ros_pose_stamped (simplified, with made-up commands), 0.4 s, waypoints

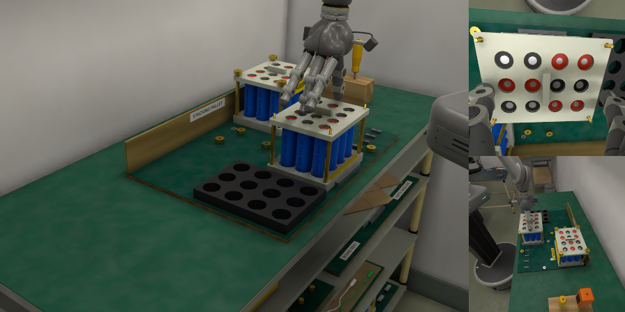R 506 91 187, -3 9 -100, -42 90 9, 152, tips 0 -88 178, 30 125 157, 0 89 179, -30 125 157. Base. Camera -393 843 623, 77 -45 -45, -50 -87 2
pose: {position: {x: 0.5057, y: 0.0915, z: 0.1865}, orientation: {x: 0.215, y: -0.975, z: -0.046, w: 0.008}}
gripper: {position: 0.1523}
thumb: {thumb_x: 0.0000, thumb_y: -0.0885, thumb_z: 0.1778}
index: {index_x: 0.0303, index_y: 0.1246, index_z: 0.1569}
middle: {middle_x: 0.0000, middle_y: 0.0887, middle_z: 0.1789}
ring: {ring_x: -0.0303, ring_y: 0.1248, ring_z: 0.1568}
base: {forward: 0.0000, left: 0.0000, turn_left: 0.000}

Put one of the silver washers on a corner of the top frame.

pose: {position: {x: 0.5068, y: 0.0906, z: 0.1974}, orientation: {x: 0.215, y: -0.975, z: -0.046, w: 0.008}}
gripper: {position: 0.1392}
thumb: {thumb_x: 0.0000, thumb_y: -0.0811, thumb_z: 0.1757}
index: {index_x: 0.0303, index_y: 0.1239, index_z: 0.1576}
middle: {middle_x: 0.0000, middle_y: 0.0790, middle_z: 0.1783}
ring: {ring_x: -0.0303, ring_y: 0.1258, ring_z: 0.1562}
base: {forward: 0.0002, left: 0.0000, turn_left: 0.000}
